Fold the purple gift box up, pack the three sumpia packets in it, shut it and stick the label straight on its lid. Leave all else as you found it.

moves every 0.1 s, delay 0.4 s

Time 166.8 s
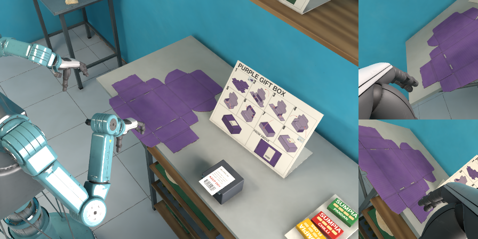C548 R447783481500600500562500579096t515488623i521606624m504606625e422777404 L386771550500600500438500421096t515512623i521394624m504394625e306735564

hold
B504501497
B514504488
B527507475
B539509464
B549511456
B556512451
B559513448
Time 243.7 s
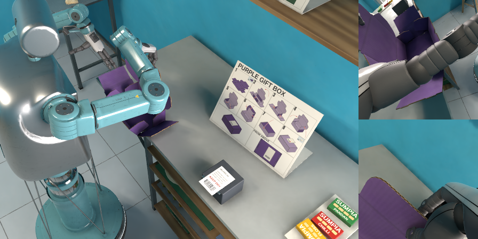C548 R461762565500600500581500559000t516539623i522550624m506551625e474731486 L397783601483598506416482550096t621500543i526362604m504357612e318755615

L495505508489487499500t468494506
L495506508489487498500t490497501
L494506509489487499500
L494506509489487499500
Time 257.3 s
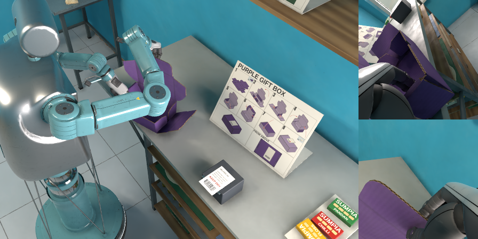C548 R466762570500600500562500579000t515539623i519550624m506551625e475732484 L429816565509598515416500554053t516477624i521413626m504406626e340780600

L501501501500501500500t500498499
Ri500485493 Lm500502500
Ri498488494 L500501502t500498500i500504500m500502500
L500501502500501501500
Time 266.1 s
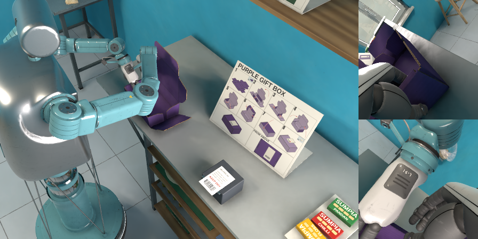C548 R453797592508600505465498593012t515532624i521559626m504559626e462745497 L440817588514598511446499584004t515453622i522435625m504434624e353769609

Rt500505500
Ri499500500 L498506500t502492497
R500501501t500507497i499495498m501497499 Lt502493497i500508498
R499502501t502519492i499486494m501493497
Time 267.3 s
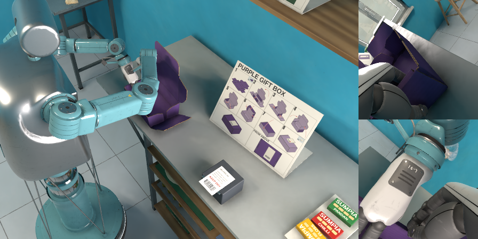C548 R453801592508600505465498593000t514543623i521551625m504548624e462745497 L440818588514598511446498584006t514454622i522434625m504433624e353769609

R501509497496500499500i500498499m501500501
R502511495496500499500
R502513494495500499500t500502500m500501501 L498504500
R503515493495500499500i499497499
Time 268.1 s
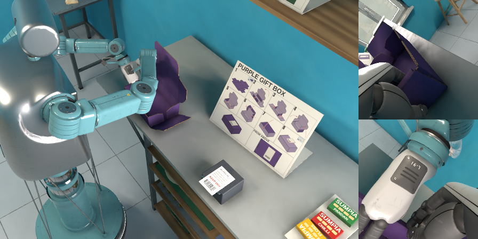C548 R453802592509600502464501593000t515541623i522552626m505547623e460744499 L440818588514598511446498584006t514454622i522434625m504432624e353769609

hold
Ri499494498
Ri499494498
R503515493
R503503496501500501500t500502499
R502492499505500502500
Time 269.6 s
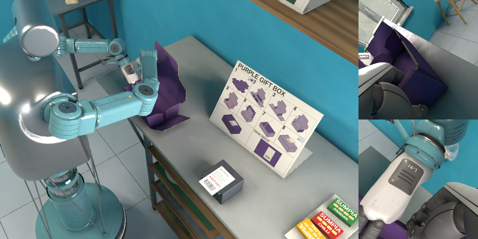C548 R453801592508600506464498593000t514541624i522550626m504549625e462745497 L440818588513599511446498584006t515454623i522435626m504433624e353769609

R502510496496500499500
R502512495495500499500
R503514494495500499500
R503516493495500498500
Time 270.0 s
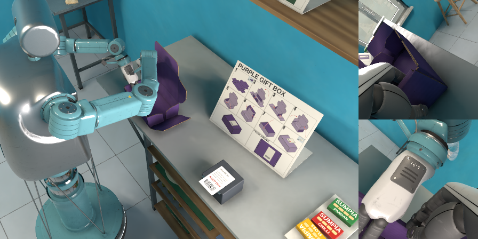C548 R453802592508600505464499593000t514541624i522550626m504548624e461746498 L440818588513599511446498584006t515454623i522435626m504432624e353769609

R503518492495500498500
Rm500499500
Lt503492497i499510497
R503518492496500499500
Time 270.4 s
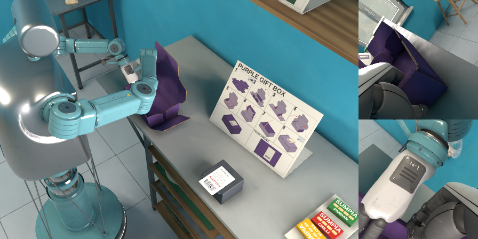C548 R453802592509600502464501593000t514541624i521551626m504549624e460745499 L440818588514599511446498584006t515454623i522434626m504432624e353769609

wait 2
R504520489494500498500
R505521487493500497500
R506523485491500497500
R507525483491500497500
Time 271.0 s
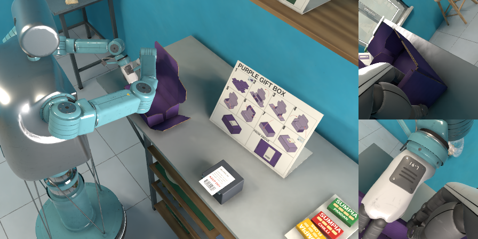C548 R453802592509600500464503593000t514541624i521551626m504548625e460744499 L440818587514599511446498584006t515454623i521435625m504432624e353769609

R507526482491500497500
R508527483491500496500 L500504504501500501500
R508529483490500497500
R508530482491500497500
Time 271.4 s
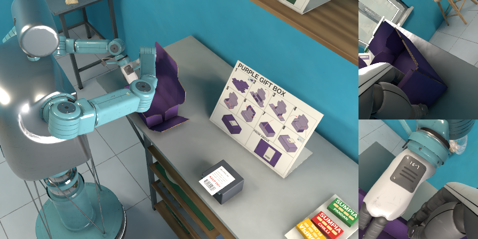C548 R454802590510599496465507593000t515542624i521553626m504548625e460744500 L440818587514599510447499585006t515453622i521434626m504432624e353769609

R502501501500500500500i499490497 L502501501500500500500
Ri499490497m501500500
Rt499500500i499495498m500503500 Lt504494498
Rt500498501i500503500m500505501 Lt504492497i500509498
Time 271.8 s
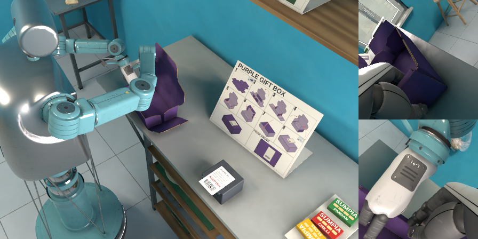C548 R454801589512599492465511593000t515542623i522557627m504548625e460742500 L440818587514599510447498585006t515453622i521433626m504431624e353769609

R500502499i500503500m500505501
R501502499499500500500m500503500 Lt504492497i499508498
R501500499502503501500i500503500 Lt502496499i499504499m500501500
R501496500506508502500 L499500501t499500500i499500500m500499500
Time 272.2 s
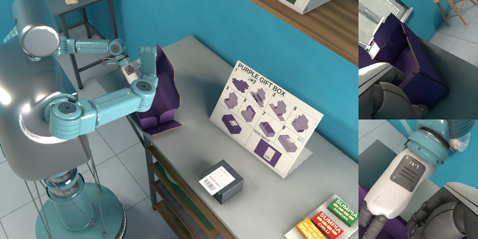C548 R455801589511599493465510593000t514541624i521552626m504550625e460743500 L440818587514599510447499585006t515454623i521435625m504431624e353770609

R501492500509510502500t501500500 Lt500501500i500499500
R501491499508509502500i500499500 L500499500t500502500i500498500m500498500
R501492499506506501500i500499500 Lt501502500i500498500m500497500
R501493499 Lt501503500i500497500m500496500
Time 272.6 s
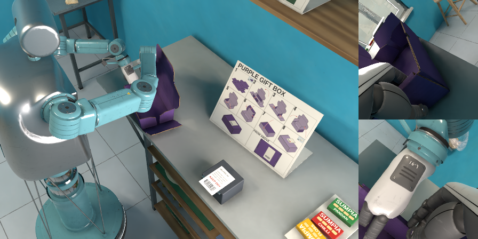C548 R455801589510599495468508595000t514539625i521554625m504554625e461743499 L440818587514599510447499585007t515455623i521435626m504431624e353769609

R500495499 Lt500503500i500497500m500498500
Lt500510500i500499499
Lt500513501i500501500m500501501
Li500503500m500502501
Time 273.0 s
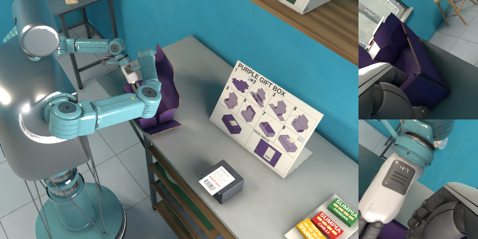C548 R455797589508600504479497598000t515539625i521554625m504554625e466744492 L440818587514599510447498585013t515457623i521432626m504428624e353769609

Lt500507501i500503500m500503501
Lm500504500
Lm500504500
Lm500504500
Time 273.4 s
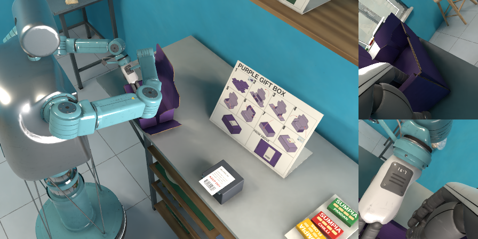C548 R455796589508600504479497598000t515539625i521554625m504554625e466744492 L440818587514599510447498585024t515468624i521431625m504427625e353769609

hold
hold
R500501500
hold
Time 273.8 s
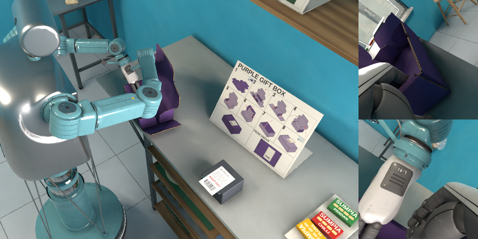C548 R455796589508600504479497598000t515539625i521554625m504554625e466744492 L440818587514599510447498585025t515472624i521433625m504431625e353769609

hold
Lt500499500m500501500
R499501501 L501499499499503500500t500495500i500505500m500505500
R499502501 L502498498499506500500m500505500
R500502501 L502498498499507499500t500495500i500505500m500506500
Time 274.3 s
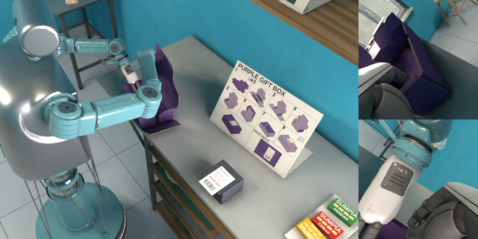C548 R455796589508600504479497598000t515539625i521554625m504554625e466744492 L440818587514599510447498585024t515472624i521433625m504434625e353769609

R500502501 L501499498499507499500t500495500i500505500m500506500
R499502501 L502498498499508499500t500495500i500505500m500506500
R499502501 L502498499499507500500t500495500i500505500m500506500
R500502501500501500500 L501499499500504500500t500500499i500505500m500501499
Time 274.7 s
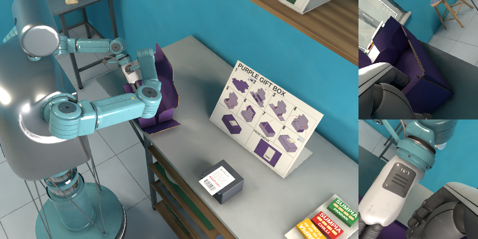C548 R455797589508600504479497598000t515539625i521554625m504554625e466744493 L441817586514599509452499588015t515468624i521438625m504438626e354769609

R500502501 Lt500501499i500506500
R499502501 L500501500t500494498i500502499m500503498
R499502501 L500502501t501487497i499504498m501505499
Lt502482495i499506496m501506498
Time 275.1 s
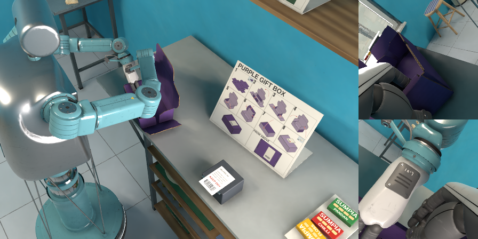C548 R455798590508600504479497598000t515539625i521554625m504554625e465744493 L442817586516599506461501592007t515465625i521443626m504443626e357769609

L500502500i499507497
Lt501485495
hold
hold
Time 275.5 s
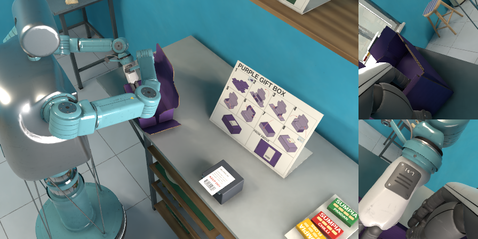C548 R454798590508600504480497598000t515539625i521554625m504554625e465745494 L442817586516598506461501592005t515464624i521444626m504444625e357769609

R501503500
R501505499
R501506499
R501505499
R500505499e500499500
R500505500
R501505500499500500500
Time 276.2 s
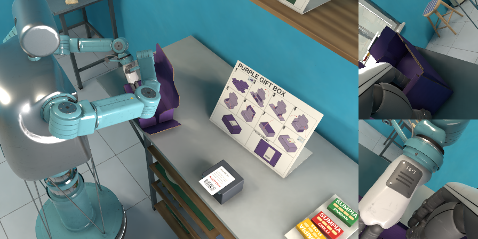C548 R454799590508600504480497598000t515539625i521554625m504554625e464745494 L442817586517598506461501592005t515464624i521444625m505444625e357769609

R500506498498500500500 Lm500507497
R501508496497500500500
R501511495496500500500
R501513494495500499500 L500502500
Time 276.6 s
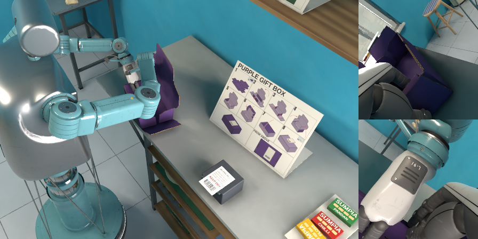C548 R455802590508600504480497598000t515539625i521554625m504554625e464745494 L442817586517598506461501592005t515464624i521444625m505444625e357768609

R501516493494500499500
R502518491493500499500
R502520490493500499500i501498500
hold
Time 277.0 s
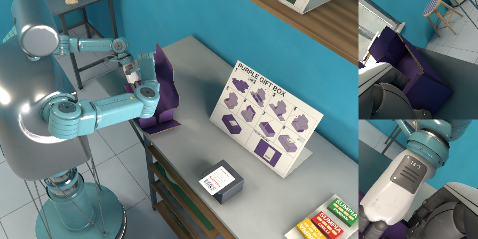C548 R455802590508600503480499598000t515539625i521555625m504554625e464745494 L441817586517598506461501592005t515464624i521444625m504444625e357768609

R502521491i501496499
hold
Ri500495499
Ri500495499
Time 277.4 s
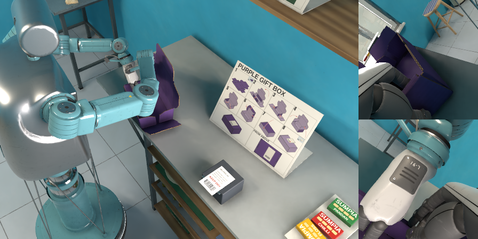C548 R455801589509600499480503598001t515539625i521557626m504554625e463744496 L441817586517598506461501592005t515464624i521444625m504444625e357768609

Ri500494499 Lt502486496
R502519491496499499500t500497500i500497498m500503500 Lt503482494i499510496m500508496
R501507494500499500500t500492500i501503498m500508500 L500500500t504470487i499518492m501512494
R501493498504500501500t500487500i501512499m500513501 L500498500t506461479i499524488m501516492
R501478499504500500500t500483500i501518498m500513500 Li498524487m501517491
R501469496502500501500t500484500i500518499m500516500
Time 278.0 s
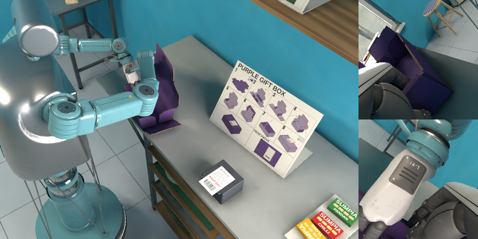C548 R455801589508600499480502598001t515539625i521556626m504554625e463744496 L441817586517598506461501592005t515464625i521444625m504444625e357768609

R501478482501502507500i499510500e516492480
R502491468501504513500i499504501 Lm502515492
R502496461502504516500m500502500 L501500500500498500500
R501497460502504517500 L500500500500496500500
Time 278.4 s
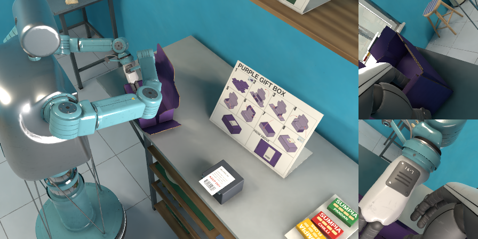C548 R455796588508600504480497598029t515524625i522570624m504568625e466744492 L441816586516598506461501592003t515462624i521445625m504445625e357768609

R501497461502505517500 L499500501500494500500
R501497461501505517500 L499500501500494500500
R501498460501504517500 L499500500499494500500
R501498460502504517500 L499500500500495500500
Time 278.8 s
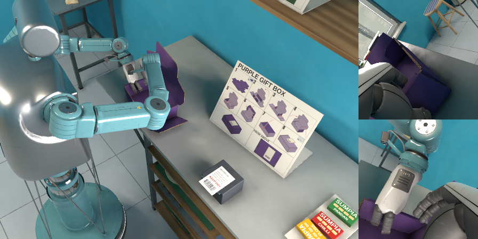C548 R455791575489599507486492599045t515517625i521577625m504577625e473744480 L442816586516598506460501591003t515462624i521444625m501446625e357768609

R501498461502505517500e499507455 L500500501500495500500
R501500461501506517500e497505456 L500501501500495500500
R501502462501508515500 L499504501
R502504462501510513500 L499506500
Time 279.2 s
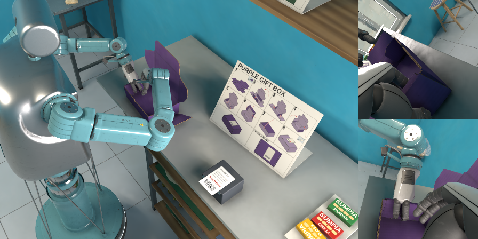C548 R455789558466593511495487599045t515517625i521577625m504577625e477749460 L441816586515599507452501588003t515462624i521444625m501446625e355769609

R502506462501511513500 L500504500500499500500
R502507462501512513500 Lt504462479m504515491
R502507462501512512500 L500504500500500500500
R502507463501512512500
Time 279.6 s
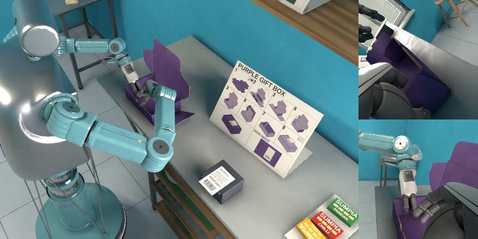C548 R455789542447583517510485598045t515517625i521577625m504577625e476752441 L441817587515599508447501585003t515462624i521444625m501446625e353769609

R502507463502512512500
R502507462502512512500
R502507462501512512500
R502508464501512511500
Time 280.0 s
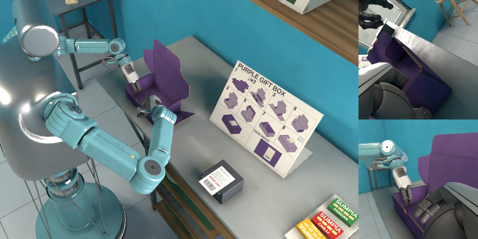C548 R455791526437572529530487595045t515517625i521577625m504577625e470752420 L441817587516598509447501585003t516462624i521445625m507445625e353769609

R503510467501513510500
R505513472501514508500
R507518478501515505500
R508522484501516502500
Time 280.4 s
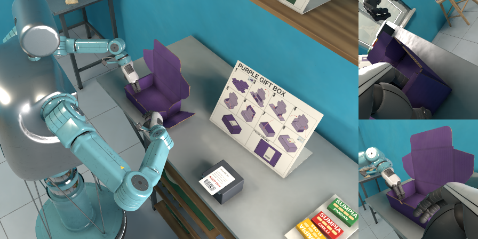C548 R456793510432560543548492587045t515517625i521577625m504577625e461748404 L441817587516598509447501585003t516463624i521445625m507445625e353769609

R509523487500517501500
R510523489500517500500e475518491
R512522493499515500500e476523496
R516521501499512500500 Li498523488m498517490
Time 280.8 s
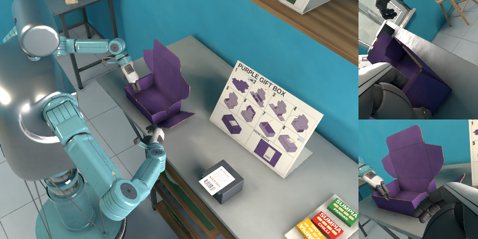C548 R460801499440553560569496572045t515517625i521577625m504577625e451745393 L441817587516598509447501585003t516463624i521445625m507445625e353769609

R523516515500508500500
R526512524e513521521
R518506519 Lm501516491
hold
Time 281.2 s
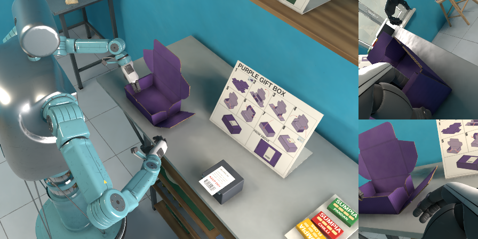C548 R465809496453553571582497557045t515517625i521577625m504577625e444751390 L441817587516598509447501585003t516463624i521445625m507445625e353769609

hold
Lm504514492
R502500501
R511499506500498500500
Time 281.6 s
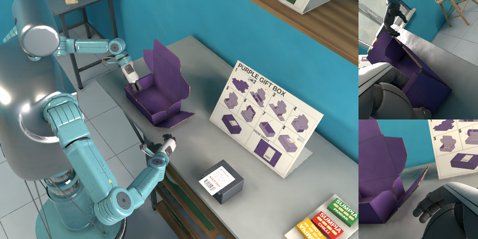C548 R473813504456553573585496553045t515517625i521577625m504577625e447759397 L441817587515598509447501585002t515463624i522445625m501446624e353769609

R520497513500495500500
R523495517500495500500
R522493518500496500500
R517490518499496498500
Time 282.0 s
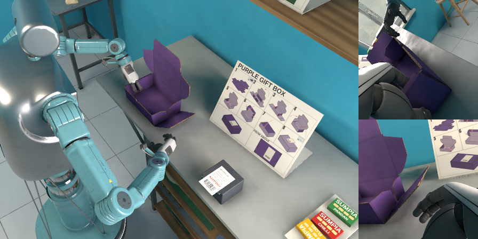C548 R474813504456553573584496554045t515517625i521577625m504577625e447759397 L441817587516598509447501585003t516463624i522445625m502446625e353769609

R511487518498495495500 Lt503462479m503515491
R503484517497493492500
R498483515496492489500
R495483513496491486500
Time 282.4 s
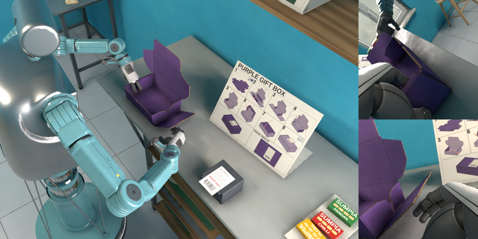C548 R482810511451553570580496559045t515517625i521577625m504577625e454760404 L441817587515598509447501585003t516463624i522445625m502446625e353769609

R494485512497490485500
R495489512498489486500
R495492511500488486500 Lm498516490
R494492511501488486500
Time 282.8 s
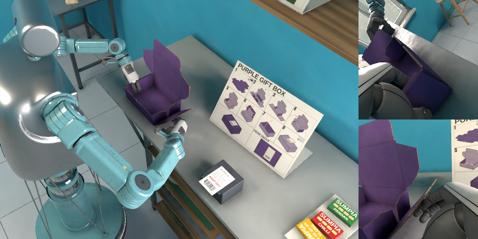C548 R483803519453564560571487569045t515517625i521577625m504577625e463753410 L441817587516598509446501584003t517463624i523445625m507446625e353769609

R494493511501489486500i500499501e505500508 L498504499
R495495512502489487500
R495496512503488487500
R494498511503488487500
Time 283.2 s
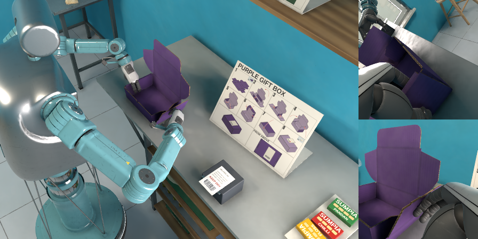C548 R481800522457573553556476579045t515517625i521577625m504577625e465752412 L441817587516598509446501584003t516463624i523445625m505446625e353769609

R495499511504488488500
R495499512504488488500i500501500
R495499512504488488500
R496500511505488488500
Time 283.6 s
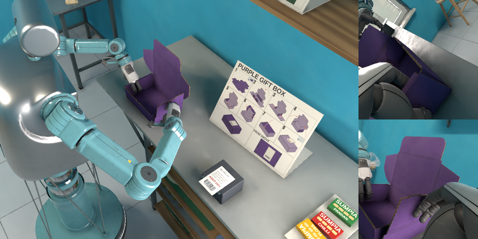C548 R479798527464579549536463586045t515516625i521576626m504577625e467754416 L441817587516598509447501585003t516463624i522445625m503446624e353769609

R497502510506488489500i501501499
R497503509507488489500
R497504508507488489500i501502500
R498505508507488489500
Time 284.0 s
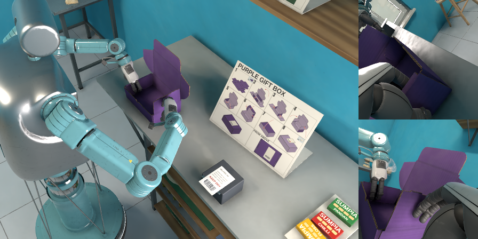C548 R477798532471582548510452587045t515516625i521576626m504577625e466760422 L441817587516598509447501585003t516463624i522445625m503446624e353769609

R498505509507488490500i500503500
R498506509506487490500i500504500
R498506509506487490500
R498506509505488489500i500504501
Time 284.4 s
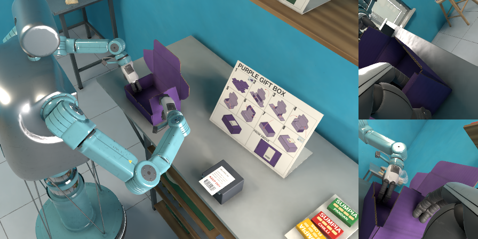C548 R476799535475582552489444582044t515516625i521575625m504577625e465765426 L441817587515598509447501585003t516463624i522445625m503446624e353769609

R498507509503488489500e505499517
R497508510499490488500i500504501
R496508511495493488500i501504501
R494508510491496488500
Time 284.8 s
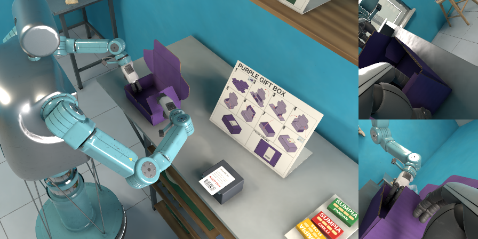C548 R476801539477580556463440571045t515516625i521576625m504577625e464769436 L441817587515598509447501585003t516463624i522445625m503446624e353769609

R494508509487499489500
R495507507485502490500i501500500
R495507506485503490500i500499500
R496510504486503490500i500498500
